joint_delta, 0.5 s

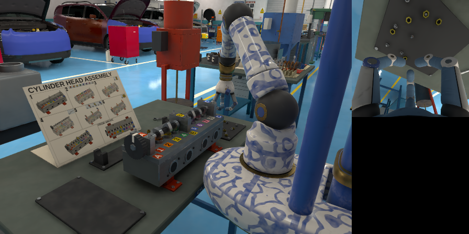R joints 33 41 -26 90 21 53 -68, 385 -398 86, 0 0 -100, 100 3 0, 23, tips 0 -20 132, 17 9 132, -17 10 132. Torso joints 511. Base. Camera -86 712 507, 52 -77 -37, -82 -57 2

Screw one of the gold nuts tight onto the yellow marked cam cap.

R547555530443497497425501t500500500i500500500m500500500 B500500500
